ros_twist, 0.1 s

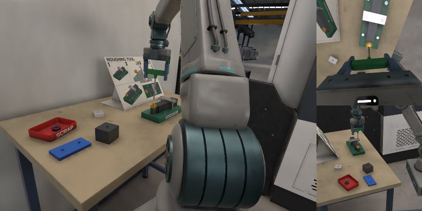R 550 -292 211, 0 -1 -100, -86 -51 0, 83. Base. Camera -47 198 338, 71 -62 -32, -63 -77 8

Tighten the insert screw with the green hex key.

twist: {linear: {x: 0.000, y: -0.001, z: -0.017}, angular: {x: 0.00, y: 0.00, z: 0.00}}
gripper: {position: 0.073}
cmd_vel: {linear: {x: 0.000, y: 0.000}, angular: {z: 0.00}}
